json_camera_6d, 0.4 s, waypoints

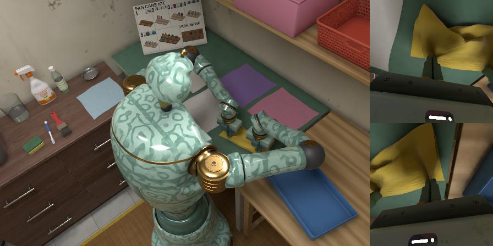R 338 122 1371, 14 61 78, 76 44 -48, 3. L 217 56 1447, 14 62 77, 76 43 -49, 2. Base. Camera 1237, -14 -60 -79
{"right": {"position": [0.338, 0.122, 1.371], "rotation": [0.639, -0.654, 0.405, 0.757, 0.441, -0.481], "gripper": 0.003}, "left": {"position": [0.217, 0.056, 1.447], "rotation": [0.635, -0.654, 0.411, 0.759, 0.430, -0.490], "gripper": 0.002}, "base": [0.000, 0.000, 0.000]}

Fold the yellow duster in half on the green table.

{"right": {"position": [0.338, 0.128, 1.375], "rotation": [0.640, -0.657, 0.398, 0.756, 0.444, -0.482], "gripper": 0.005}, "left": {"position": [0.215, 0.063, 1.450], "rotation": [0.635, -0.658, 0.405, 0.759, 0.433, -0.487], "gripper": 0.001}, "base": [0.000, 0.000, 0.000]}
